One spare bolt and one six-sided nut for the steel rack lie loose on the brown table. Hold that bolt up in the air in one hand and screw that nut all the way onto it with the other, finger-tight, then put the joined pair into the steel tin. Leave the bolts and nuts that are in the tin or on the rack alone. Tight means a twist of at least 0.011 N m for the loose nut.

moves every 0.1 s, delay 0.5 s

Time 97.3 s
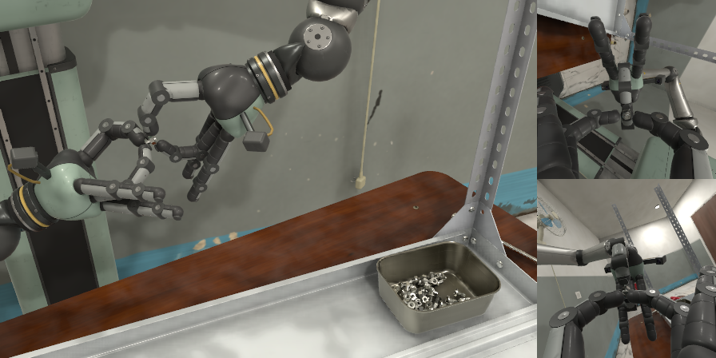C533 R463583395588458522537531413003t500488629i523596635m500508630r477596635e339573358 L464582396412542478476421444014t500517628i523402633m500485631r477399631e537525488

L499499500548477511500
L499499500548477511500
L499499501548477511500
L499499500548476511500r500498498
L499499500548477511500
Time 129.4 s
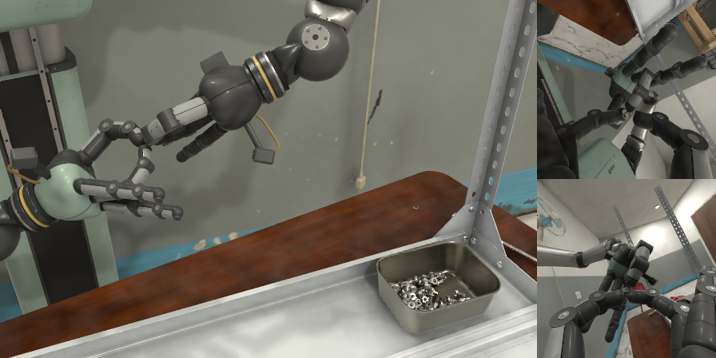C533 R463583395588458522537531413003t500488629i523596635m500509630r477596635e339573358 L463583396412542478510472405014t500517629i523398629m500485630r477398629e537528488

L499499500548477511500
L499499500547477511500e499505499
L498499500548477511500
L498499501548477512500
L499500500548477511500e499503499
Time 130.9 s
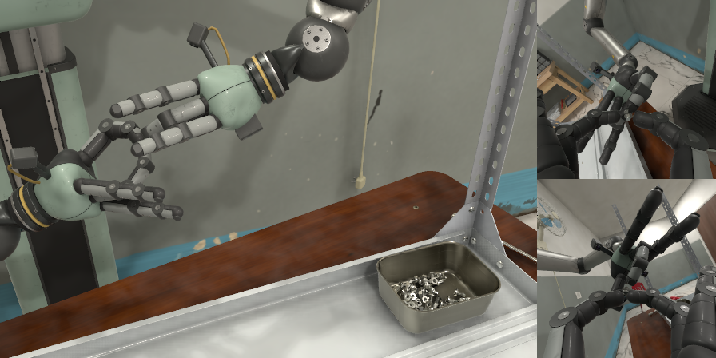C533 R463583395588458522537531413003t500488629i523596635m500509630r477596635e339573358 L463582395412542478502549587015t500517629i523398629m500485630r477398629e536537488

Lt500496500m500503500
Lt500495500m500505500
Lt500495500
Lt500498500m500505500
Lt500501499m500505500
Lm500502500
Lt500499499i500502502m500501499r500502502
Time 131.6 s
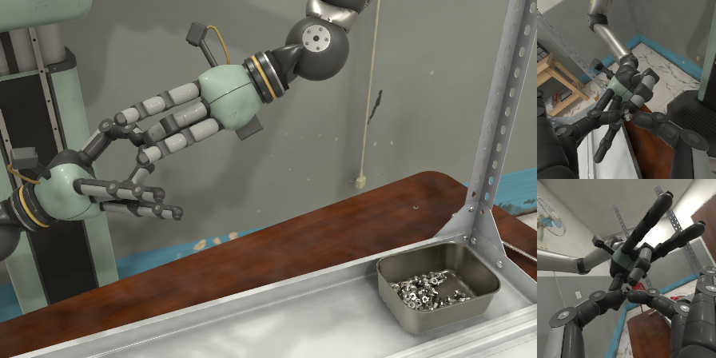C533 R463583395588458522537531413003t500488629i523596635m500509630r477596635e339573358 L463582395412543478501548588010t500515629i523398629m500487630r477398629e536537488

Li500504503r500503503
L498500501489505498500t500497499i500505504m500501499r500504503
L498499501469515493500i500505504r500505504
L499499501455521490500t500498500e502492498
L499499501452523489500r500503503
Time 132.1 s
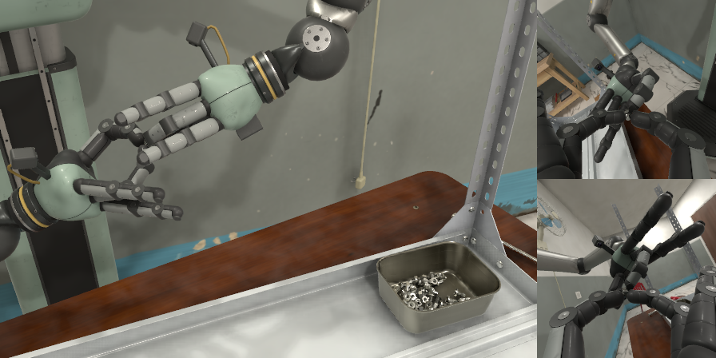C533 R463584395588458522537531413003t500488629i523596635m500509630r477596635e339573358 L463582395412543478501548588006t500515629i523398629m500491631r477398629e536537488

L499499501452523488500
L498499501452523488500i500501501
L498499501451524488500
L498500501451524489500r500499499
L498500500452523489500
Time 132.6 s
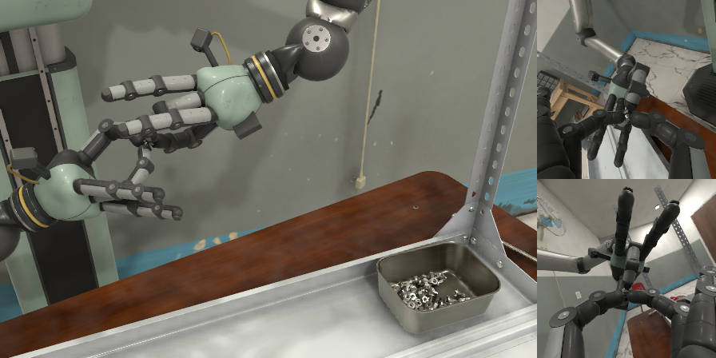C533 R463584395588458522537531413003t500488629i523596635m500509630r477596635e339573358 L463582395412542478526582552005t500513629i523404634m500491630r477403634e536534489

L499500500452523488500e501492497
L499500501451523488500r500501500
L499499501452523489500
L499499500452523489500
L499500500452523489500
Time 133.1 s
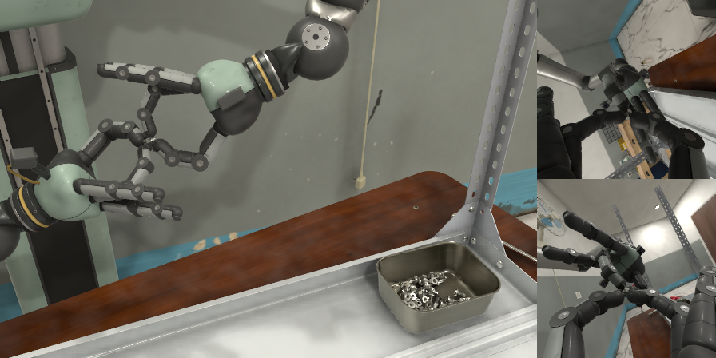C533 R463584395588458522537531413003t500488628i523596635m500509630r477596635e339573358 L463582396412542478547570447005t500513629i523405635m500491630r477404635e537532488

L498500500451523488500e502492495
L498500500452523488500m500503499
L499500500452523488500
L499500500452523489500
L499499500451523489500
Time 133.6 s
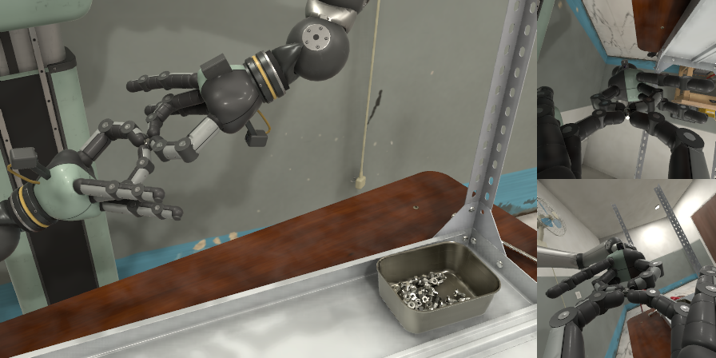C533 R463583395588458522537531413003t500488628i523596635m500509630r477596635e339573358 L463583396412542478517485403005t500513629i523405635m500490630r477405635e537529488

L498499500452523489500
L498499500463518491500
L498499500482509495500
Lm500501499
Lm500501500
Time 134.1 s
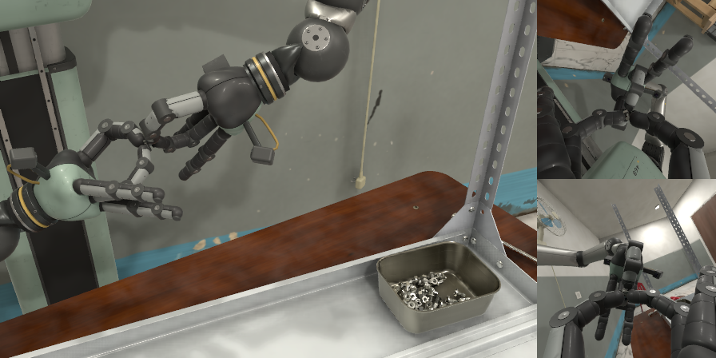C533 R463583395588458522537531413003t500488628i523596635m500509630r477596635e339573358 L463583396412542478470415457005t500513629i523405635m500490630r477405635e537525487

Lt500501500m500499500
Lm500499500
Lt500502500m500498500
Lt500502500m500498500
Lt500504500m500496500
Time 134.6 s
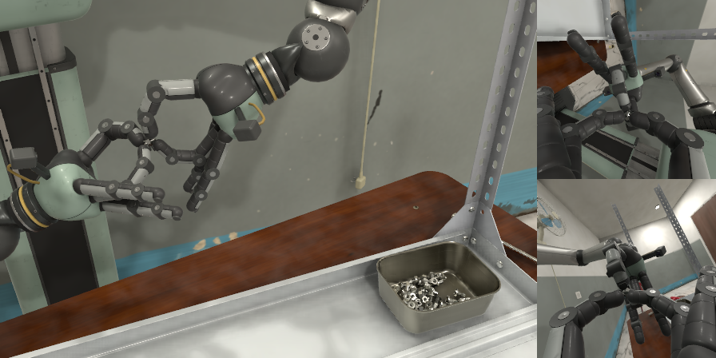C533 R463583395588458522537531413003t500488628i523596635m500509630r477596635e339573358 L463583395412543478458410493005t500513629i523405635m500490630r477405635e537524487

Lt500503500
Li500497498r500497498
Li500495496r500495496
L499499501511495503500i500495496r500494496e499499499
L499499501530485507500i500496497r500495496
L499499501544479510500i500496497
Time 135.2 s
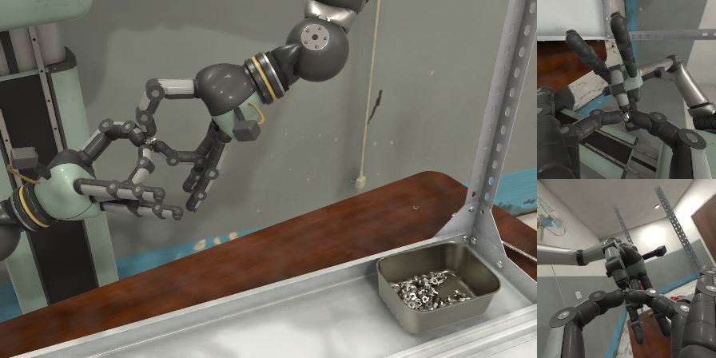C533 R463583395588458522537531413003t500488628i523596635m500509630r477596635e339573358 L463583395412543478458410493012t500516629i523405635m500486630r477405635e537524487

L499499501548477511500
L498500501548477511500r500497497
L498499501548476511500r500496496e500504500
L499499501549476511500r500496496
L499499500549477512500
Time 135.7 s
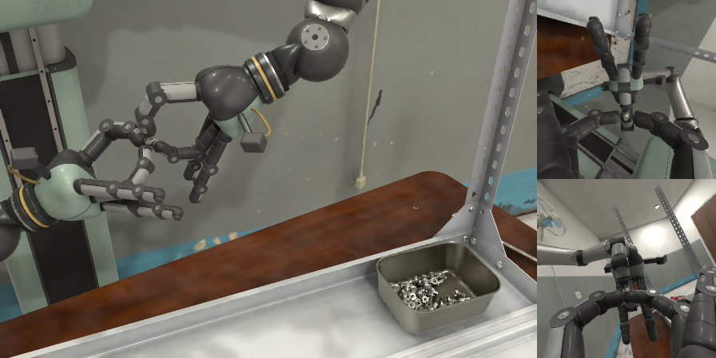C533 R463583395588458522537531413003t500488629i523596635m500509630r477596635e339573358 L463583396412542478472417451014t500517629i523399631m500485630r477399631e537525487

L499499500548477512500
L499499500548477511500
L498499501549477511500
L498499500548477511500e499504499
L499500500548477511500
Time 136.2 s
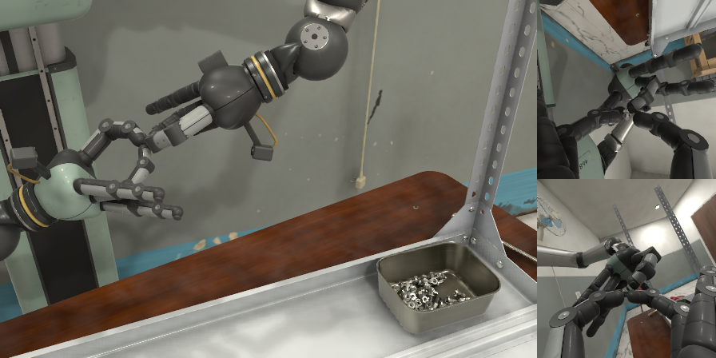C533 R463583395588458522537531413003t500488629i523596635m500509630r477596635e339573358 L463583396412542478524500403014t500517629i523397629m500485630r477401632e537528488

L499499500549476511500
L498499500548477511500
L499499500548477511500
L499500500549477511500e499505497
L499500500548477511500
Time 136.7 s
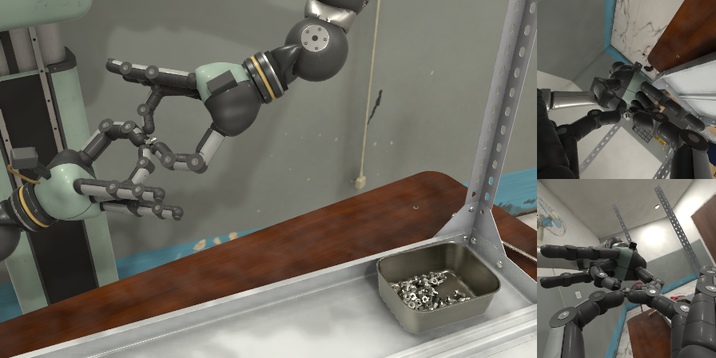C533 R463583395588458522537531413003t500488629i523596635m500509630r477596635e339573358 L463583395412542478548578460014t500517629i523397629m500485630r477401632e537532488

L499499500549476512500
L499499501548477511500
L499500501536482508500e500502498
L499500500518491504500
hold
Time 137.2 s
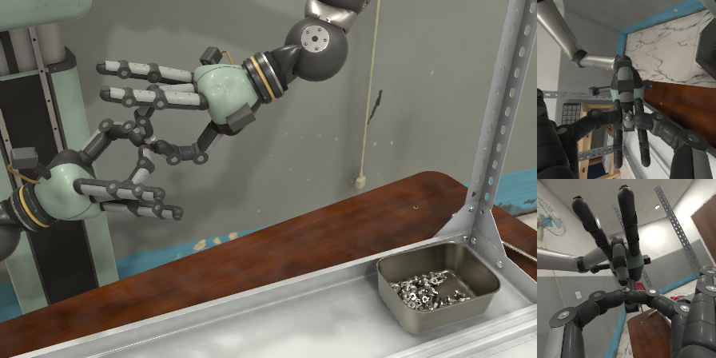C533 R463583395588458522537531413003t500488629i523596635m500509630r477596635e339573358 L463582395412542478523578558014t500517629i523397629m500485630r477401632e536535488

hold
hold
Lt500497500m500503500r500496497
Lt500495500m500504500
L498499501m500504500
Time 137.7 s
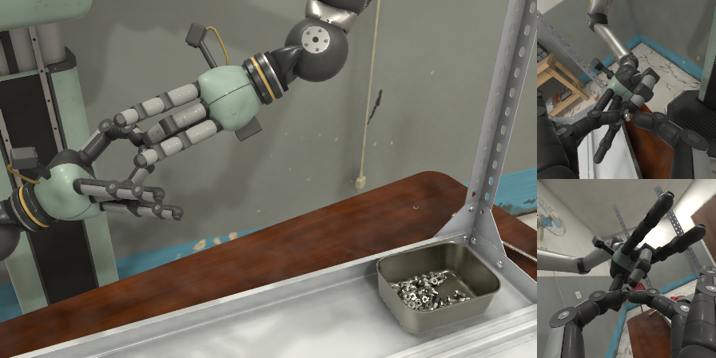C533 R463583395588458522537531413003t500488629i523596635m500509630r477596635e339573358 L463583395412542478501547588014t500517629i523397629m500485630r477401632e536536488

Lt500501500m500505500
Lm500505500
Lm500502500
Lt500498499i500502502m500501499r500502502
Li500505504r500504504
L499499501490505498500t500496499i500506505m500502499r500505504
L499499501473513494500m500502499r500504503
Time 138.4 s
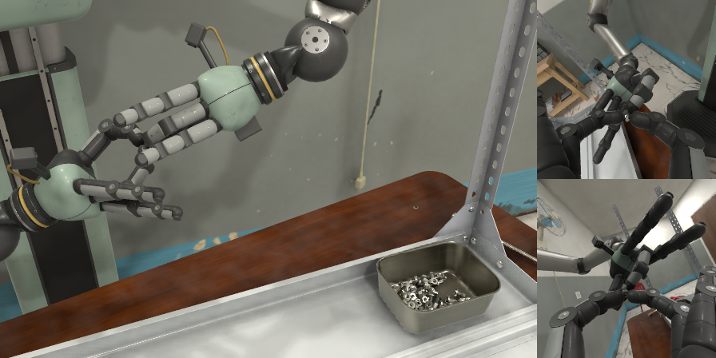C533 R463584395588458523537531413003t500488629i523596635m500509630r477596635e339573358 L463582395412542478501548588007t500516629i523397629m500491631r477397629e536536488

L499499501462518491500i500506504r500503503
L499499501459520490500r500505504
L499499501458520490500i500505503
L499499501457520490500r500502502
L499499501458520490500e502492497
L499499501458521490500
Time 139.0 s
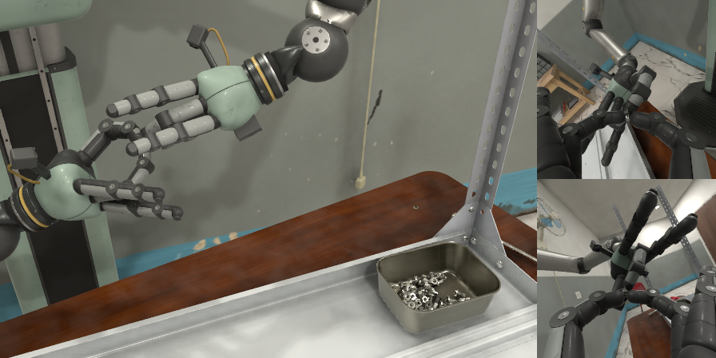C533 R463583395588458522537531413003t500488629i523596635m500509630r477596635e339573358 L463582395412542478519574565005t500514628i523404635m500491630r477403634e536536488

L498499501458521490500t500499500r500499499
L498500501458520490500
L499500501457520490500
L499500501457520490500r500501501
L499499501458520490500
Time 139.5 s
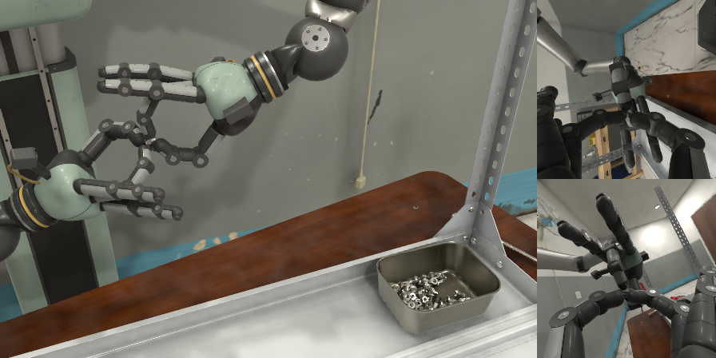C533 R463583395588458522537531413003t500488629i523596635m500509630r477596635e339573358 L463582396412542478545589491005t500513628i523409637m500491630r477406636e537532488

L499499501458520490500e501493498
L498500501468516492500r500499499
L498500500485507496500
Lm500502499r500499499
Lt500500499m500500501r500499500
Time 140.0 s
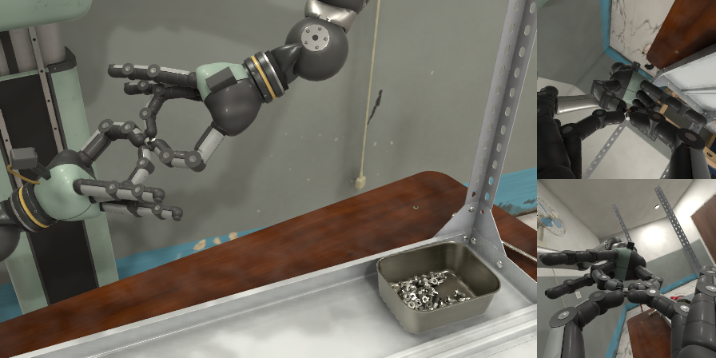C533 R463584395588458522537531413003t500488628i523596635m500509630r477596635e339573358 L463582396412542478538533413006t500513629i523409637m500490631r477406636e537530488

Lt500501500m500499500
hold
Lt500502500m500498500
Lt500502500m500498500
Lt500503500m500496500r500500501
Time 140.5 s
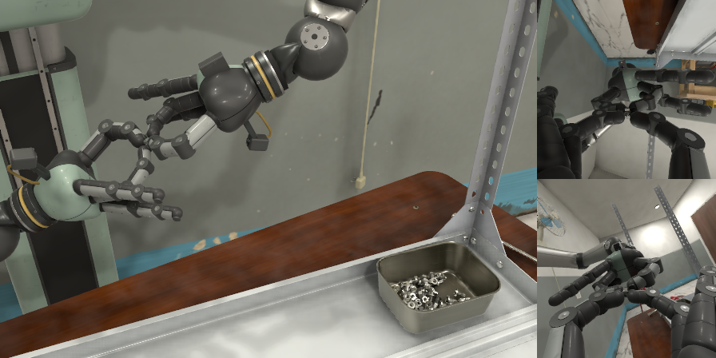C533 R463584395588458522537531413003t500488628i523596635m500509630r477596635e339573358 L463582396412542478526503403006t500514629i523409637m500490630r477408638e537529488

hold
Lm500498500r500500501
hold
L499499501510496502500r500499499
L499499501527488506500i500495496m500499500r500494496
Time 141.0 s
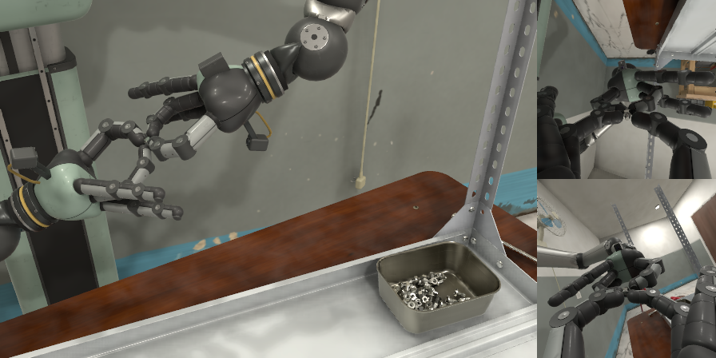C533 R463583395588458522537531413003t500488628i523596635m500509630r477596635e339573358 L463583396412542478526503404012t500516629i523409637m500487630r477406636e537529488

L499499500538482509500i500492495r500493494
L499499500541480510500i500491494r500493494
L499499500541480510500i500494495r500495496
L499499500542480509500r500496497e499501499
L498499500542480509500i500498498
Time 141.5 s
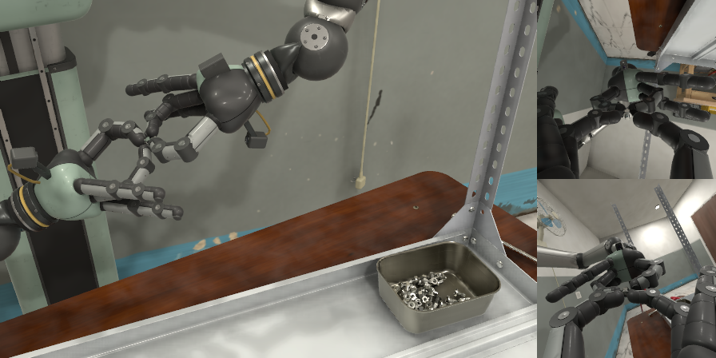C533 R463583395588458522537531413003t500488628i523596635m500509630r477596635e339573358 L463582396412542478537531412014t500517628i523407636m500485630r477404635e537529488

L498499500542480510500
L499500501541480510500
L499499500541480509500
L499499500542480509500i500496497
L499500500541480510500
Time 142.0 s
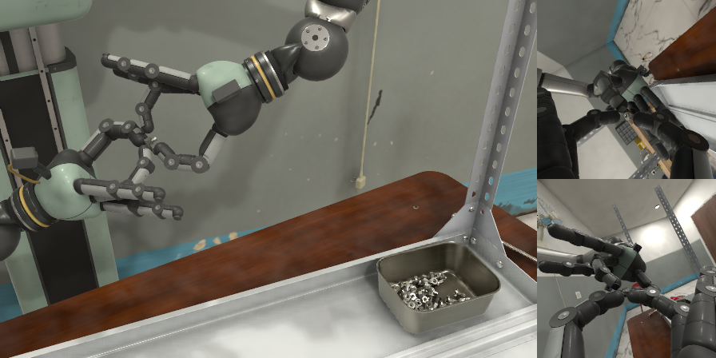C533 R463583395588458522537531413003t500488628i523596635m500509630r477596635e339573358 L463582395412543478548583471015t500517629i523401633m500485630r477397629e537532488

L499500500541480510500i500498498
L499500500542480510500e499503498
L499499500533484507500
L499499501516492503500
hold
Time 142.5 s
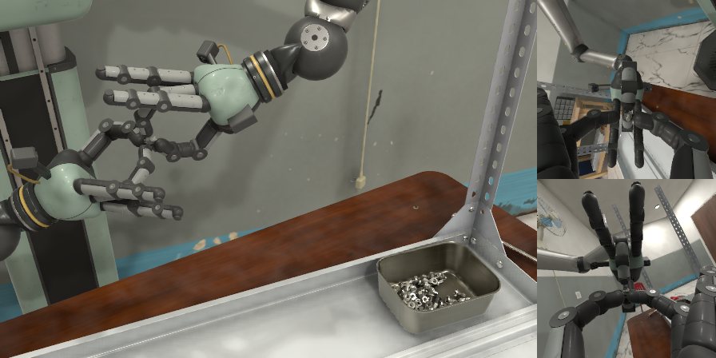C533 R463583395588458522537531413003t500488628i523596635m500509630r477596635e339573358 L463582395412542478524580555015t500517629i523398630m500485630r477397629e536536488

hold
hold
Ri500499500m500495497r500499501
Rt500502500i500498501r500498502
Ri500497502r500497502
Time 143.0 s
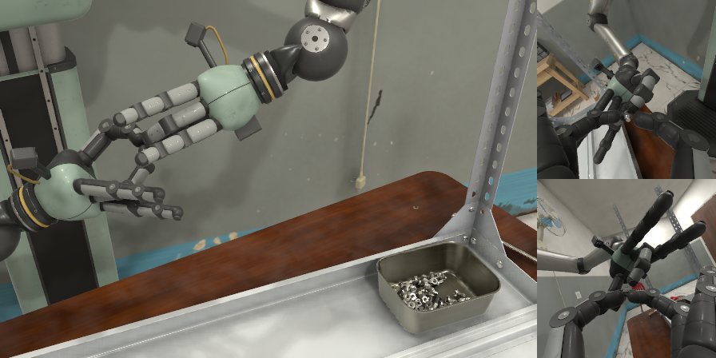C533 R463583395588458522537531413003t500488628i523596635m500509630r477596635e339573358 L463582395412543478501548588015t500517629i523397629m500485630r477397629e536536488

Ri500494504
Ri500493504r500498501
Rr500496502
Ri500495503r500495503 L499499500497502500500
Rr500495503 L498499500481509496500
Rr500495503 L498500501463517491500
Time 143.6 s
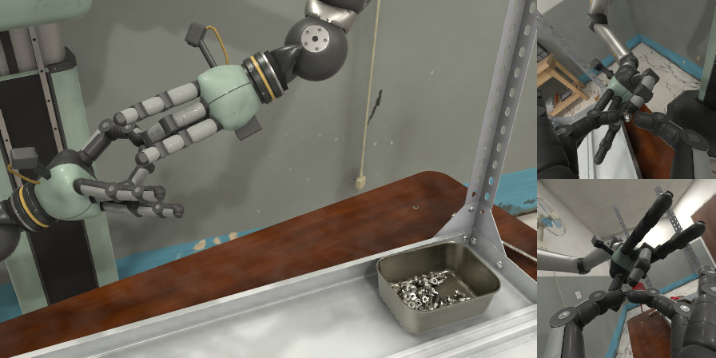C533 R463583395588458522537531413003t500488629i523592637m500509630r477593637e339573358 L463583395412543478501548588015t500517629i523397629m500485630r477397629e536536488

L498500501455521489500
L498499501458521490500
L499499500473513494500
L499500500491504498500
hold
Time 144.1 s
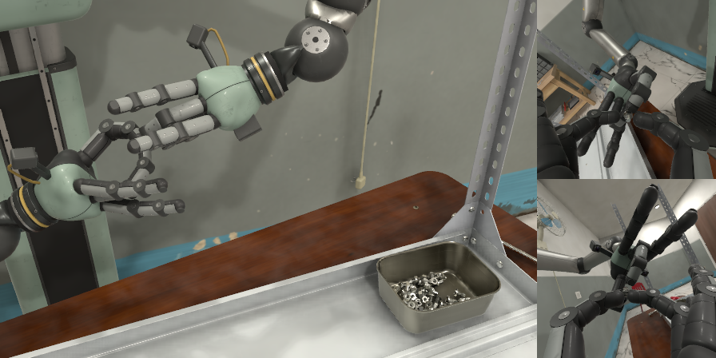C533 R463584395588458522537531413003t500488629i523585642m500509630r477587640e339573358 L463583395412542478516570569015t500517628i523397629m500485630r477397629e536536489

Lt500499500m500501500
Lt500495500m500505500
hold
Lm500505500
Lt500501500m500505500
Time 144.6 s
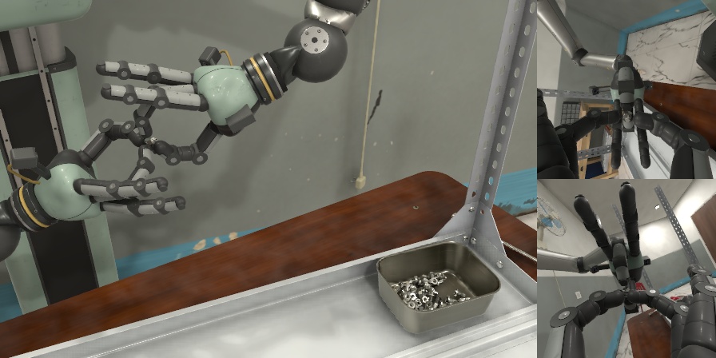C533 R463583395588458522537531413003t500488629i523585642m500509630r477585642e339573358 L462583395412542478534588532015t500517628i523397629m500485630r477397629e536535488

Lt500501500m500501500
Lt500499499i500502502m500503498r500501501
Lt500496498i500506505m500505496r500505504
L499499501498501499500r500508506
L499499501492504498500t500496498i500506505
L499499501486507497500i500506505m500505498r500506505e501495498
L499499501483508496500i500506505r500507504
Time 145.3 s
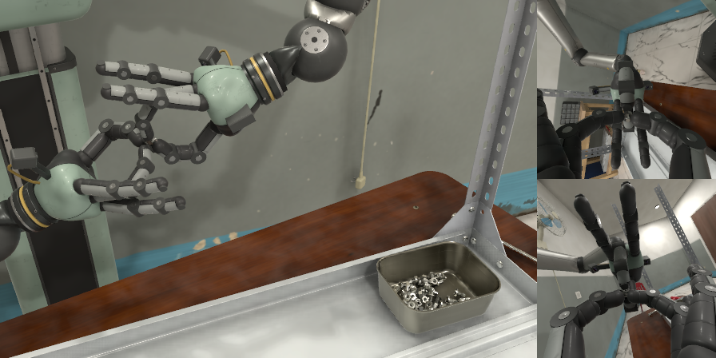C533 R463583395588458522537531413003t500488629i523585642m500509630r477585642e339573358 L462583395412542478534588532007t500515629i523398630m500490630r477398630e536535488

L499499501482508496500i500507505r500507504
L499499500483508496500r500507504
L499499500484508496500r500507504
L499499500490505497500t500497499i500502501m500505498
Lt500498499i500501500m500504498
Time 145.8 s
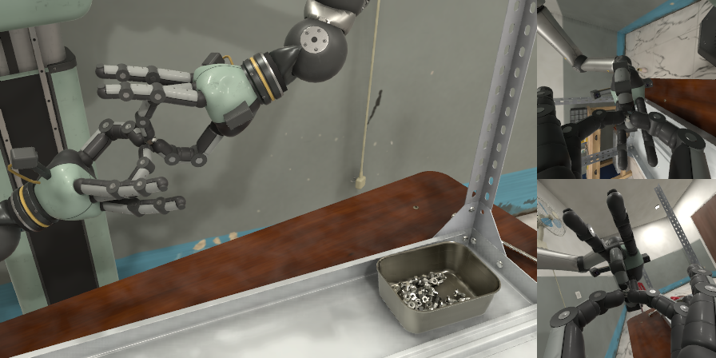C533 R463583395588458522537531413003t500488629i523585642m500509630r477585642e339573358 L462583395412542478541591508006t500514628i523407637m500490630r477410638e536533488

Rm500494496 Lt500499499i500499500m500501499r500498499
Lt500500499m500500499r500496498
Lt500501500m500499500
hold
Lt500502500m500498500r500499499
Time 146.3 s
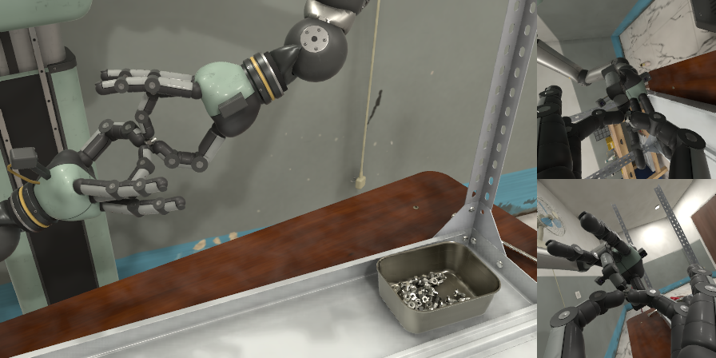C533 R463583395588458522537531412003t500488629i523585642m500509630r477585642e339573358 L463583395412542478546588488007t500514629i523412640m500490631r477417643e537533488

Lt500504500m500496500
Lt500504500
Lt500504501m500496501
Lt500503501
L499499501503499501500t500502500m500500501
L498499501517492504500t500499500i500495497m500499500r500494497
L498500500529486507500t500498500i500493494m500500499r500490494
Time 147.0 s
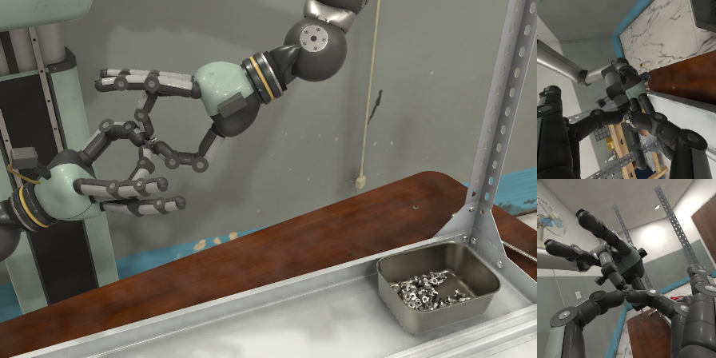C533 R463583395588458523537531413003t500488629i523585642m500509630r477585642e339573358 L462583395412542478546588488013t500517628i523411640m500487630r477413640e536533488

L499500501522489505500m500500499r500489492
Li500495496r500491493
L499499501i500494495
L499499500500500500500i500495496r500496497
Li500490491
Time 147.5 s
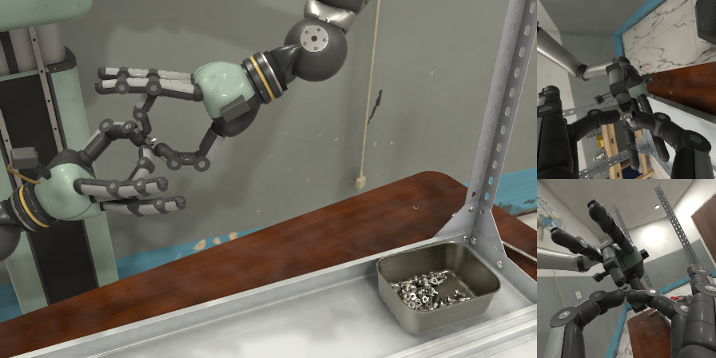C533 R463583395588458522537531413003t500488629i523585642m500509630r477585642e339573358 L462583395412542478540591513016t500518629i523407638m500485631r477407637e536534488

L499500501497502499500m500500501r500499499
L499499501484508496500
L499499501470514493500i500493494
L499499501464517491500i500496496e501493499
L499499501462519491500i500496496
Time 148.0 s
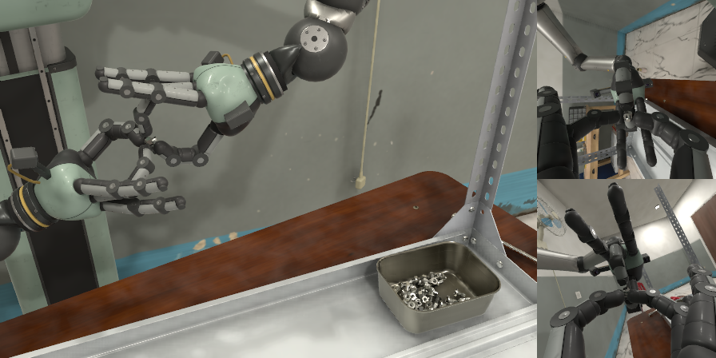C533 R463583395588458522537531413003t500488629i523585642m500509630r477585642e339573358 L463582395412542478538590522015t500517629i523405636m500485630r477398630e536534488

L499499501462519491500i500499499
L498499501465517492500
L498500502478510495500t500498499m500501499
Rt500501500i500518487m500499500r500517488 L499500502492504498500
Rt500503499i500515490m500497499r500515490 Lt500497499m500502499
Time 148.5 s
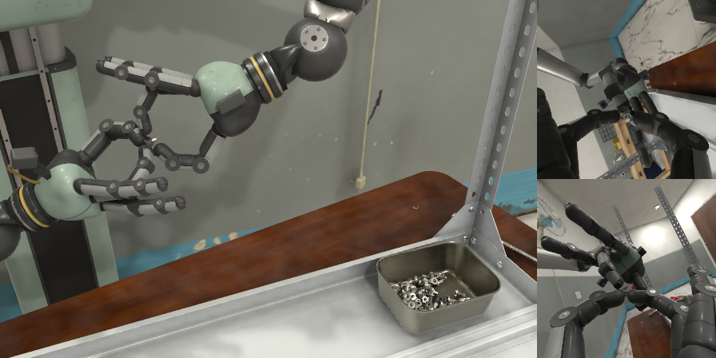C533 R463583395588458522537531413003t500488629i523585642m500509630r477585642e339573358 L463583396412542478548580464016t500518629i523398630m500484631r477399630e537532488

Rt500503498i500506496m500496498r500506496 Lm500503499
Ri500495504r500496503 Lt500494499m500506499
hold
Ri500494504r500494504
Ri500497502r500495503 Lt500494499m500507499
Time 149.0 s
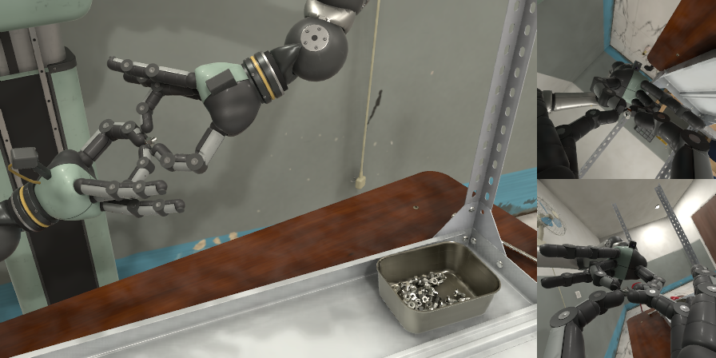C533 R463584396588458523537531412003t500488629i523597634m500508630r477597634e339573358 L463582396412542478545558432018t500519629i523397629m500483631r477399630e537531488

Ri500498501r500495503
Ri500497502r500495503 Lm500508498
Rr500495503 Lt500494498m500509498
Ri500497502 Lm500509497
Rt500503499 Lm500509497
Ri500499500 Lt500494498m500510497
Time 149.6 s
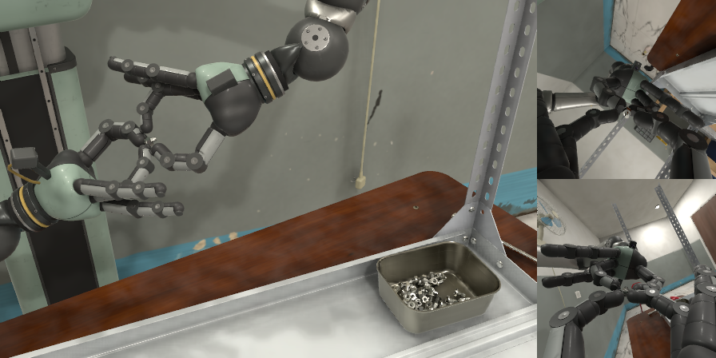C533 R463584395588458523537531412002t500488629i523590639m500508630r477589639e339573358 L463582396412542478545558432017t500518631i523397629m500483633r477399630e537531488

hold
Ri500499500
Ri500498501 Lt500493497m500510496
R500497499501500500500t500502500 Lm500511496
hold
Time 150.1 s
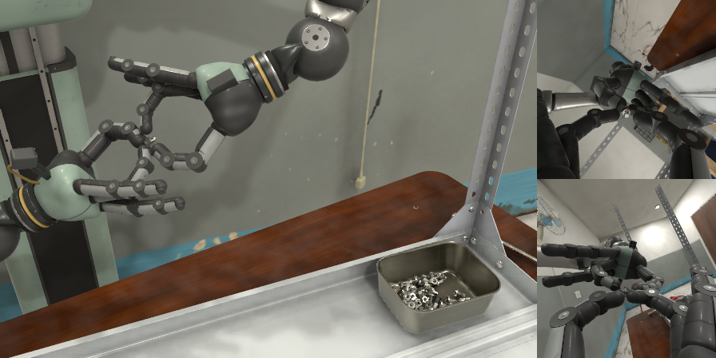C533 R463584395588458522537531412001t500489628i523586641m500508630r477585642e339573358 L463582396412542478545558432015t500517632i523397629m500485634r477399630e537531488

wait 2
Lt500497497m500507496
Lt500495496i500502502m500510494r500500499
Lt500496497i500501500m500507496r500499499
Rt500500501i500517488m500498499r500517488 Lt500493498m500510497r500498498
Rt500502499i500512492m500496498r500512492 Lt500493498i500499499
Ri500504497r500504497
R500497500i500494504r500494504 Lt500493497
Rt500501500 Lt500492497
Ri500495503r500494504 Li500498498
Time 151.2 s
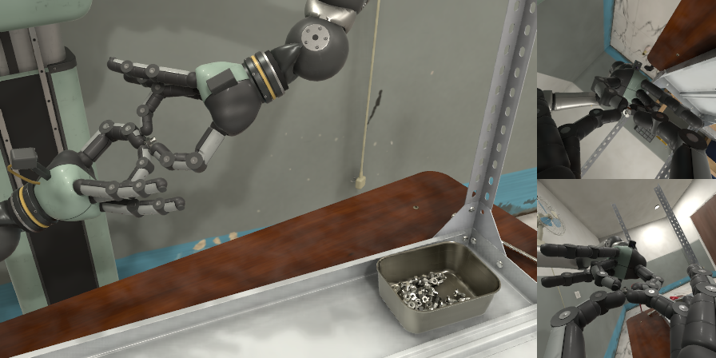C533 R463584395588458522537531412000t500489628i523588640m500507630r477588640e339573358 L463582395412542478545559432014t500518631i523400632m500486634r477400632e537531488

Ri500495503r500494503
Ri500495503r500495503
Lt500492497
hold
Lm500507496
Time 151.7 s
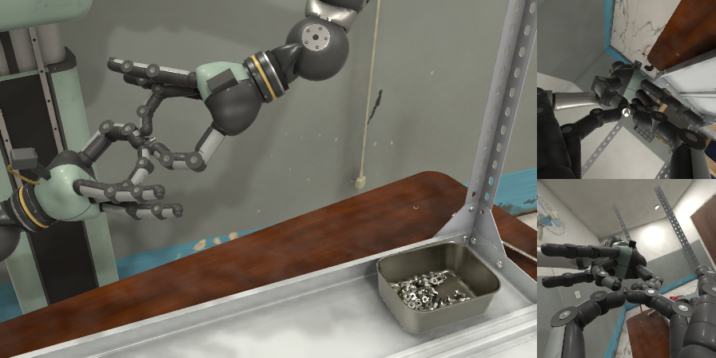C533 R463584395588458522537531412000t500490627i523590638m500507630r477590638e339573358 L463582396412542478545559432013t500517632i523399630m500486635r477400632e537531488

hold
Rm500498499 Lt500492497
Rm500499500 Lm500506496
Rt500499500m500501500 Lt500497496i500498498m500508495
Lt500495495i500500499m500511493r500499499
Rt500499500m500502500 Lt500495497i500498498m500509496r500497498
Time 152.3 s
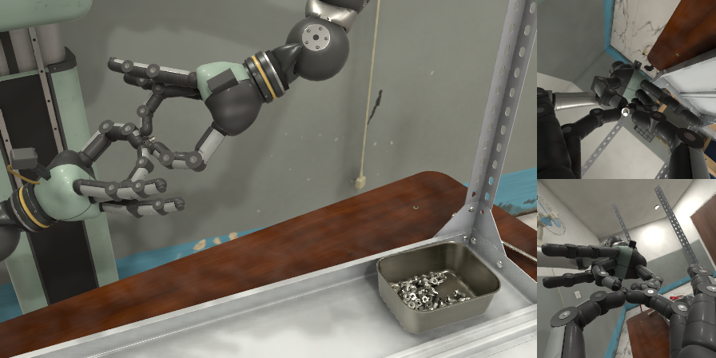C533 R463584395588458522537531412000t500490627i523585642m500506630r477585642e339573358 L463582395412542478545558432012t500515632i523400631m500485635r477400632e537531488

Rt500498500m500503500 Lt500493498m500510497
Rt500496500m500505500
Rt500492502i500506497m500511501r500506496
Rt500490503i500511493m500513502r500512493 Lt500492497m500511496
Rt500489504i500512492m500514503r500512492
Rt500488505i500511492m500515504r500511492
Rt500487506i500508494m500517505r500507494
